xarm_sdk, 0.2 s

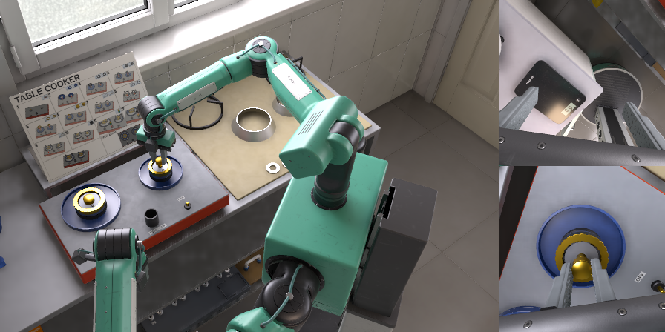R 633 -226 144, 0 0 -100, -100 -9 0, 24. L 406 311 322, 0 0 -100, 0 -100 0, 110. Base. Camera -18 764 1428, 22 -63 -75, -93 -36 3
right.set_servo_cartesian([632.5, -225.5, 144.0, -179.8, 0.0, -85.0])
right.set_gripper_position(188)
left.set_servo_cartesian([406.1, 311.0, 321.9, -180.0, 0.1, 0.0])
left.set_gripper_position(850)
base.move(0.0, 0.0, 0.0)

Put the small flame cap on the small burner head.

right.set_servo_cartesian([632.7, -225.9, 138.8, -179.9, 0.2, -85.1])
right.set_gripper_position(9)
left.set_servo_cartesian([406.0, 310.9, 321.9, -180.0, 0.1, 0.0])
